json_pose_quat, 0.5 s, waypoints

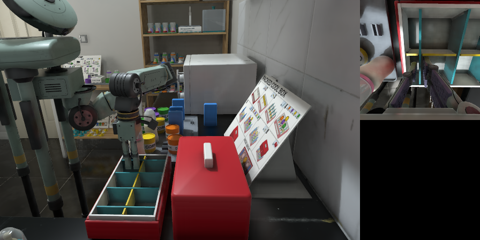R 437 -291 54, 0 0 -100, -17 -99 0, 14. Base. Camera 514 -997 451, 10 93 -35, 99 -12 -3
{"arm": {"position": [0.437, -0.291, 0.054], "rotation": [0.001, 0.996, -0.085, -0.001], "gripper": 0.014}, "base": [0.000, 0.000, 0.000]}

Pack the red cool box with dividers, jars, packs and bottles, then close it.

{"arm": {"position": [0.438, -0.284, 0.127]}}
